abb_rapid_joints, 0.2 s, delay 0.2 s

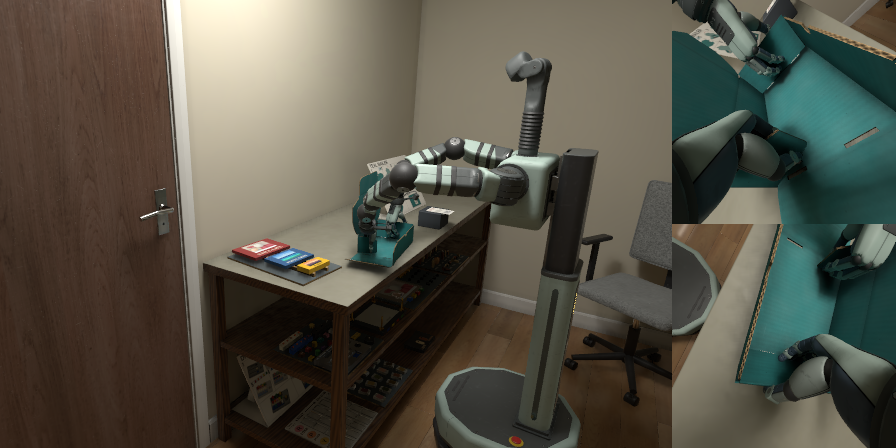R joints 103 1 53 63 63 -27 -91, 525 -87 837, -25 -56 -79, 35 71 -61, 44, tips 12 20 105, 17 69 106, 4 84 104, -10 92 101. L joints 98 32 49 81 16 -20 -96, 557 123 797, 0 -1 -100, -38 93 -1, 0, tips 15 -27 103, 18 -37 104, 4 -35 104, -9 -35 100. Torso joints 698. Base. Camera -232 1632 1413, 51 -81 -29, -84 -54 2
T_ROB_R: MoveAbsJ [103.0,0.5,53.0,62.5,62.8,-26.7,-90.5], vmax, fine, tool0;
T_ROB_R: g_MoveTo 44.2;
T_ROB_R: Set_thumb [12.2,19.9,104.8];
T_ROB_R: Set_index [17.0,69.1,106.4];
T_ROB_R: Set_middle [3.5,84.4,104.0];
T_ROB_R: Set_ring [-10.0,92.0,101.0];
T_ROB_L: MoveAbsJ [98.0,31.7,49.1,80.6,16.2,-20.5,-96.1], vmax, fine, tool0;
T_ROB_L: g_MoveTo 0.0;
T_ROB_L: Set_thumb [15.5,-27.3,102.6];
T_ROB_L: Set_index [17.6,-36.7,103.5];
T_ROB_L: Set_middle [3.8,-35.3,104.2];
T_ROB_L: Set_ring [-9.2,-34.6,99.8];
Set_torso [698.0];
Set_base [0.0,0.0,0.0];

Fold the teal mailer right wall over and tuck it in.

T_ROB_R: MoveAbsJ [104.2,0.6,49.1,65.3,56.5,-26.6,-102.9], vmax, fine, tool0;
T_ROB_R: g_MoveTo 24.9;
T_ROB_R: Set_thumb [13.4,24.3,103.4];
T_ROB_R: Set_index [17.0,64.2,106.1];
T_ROB_R: Set_middle [3.5,68.5,104.7];
T_ROB_R: Set_ring [-10.5,77.8,101.8];
T_ROB_L: MoveAbsJ [97.8,31.5,49.2,80.4,16.2,-20.5,-96.1], vmax, fine, tool0;
T_ROB_L: Set_thumb [18.0,-61.3,83.2];
T_ROB_L: Set_index [13.4,-15.4,89.4];
T_ROB_L: Set_middle [5.4,-25.1,96.8];
T_ROB_L: Set_ring [-9.1,-32.7,99.0];
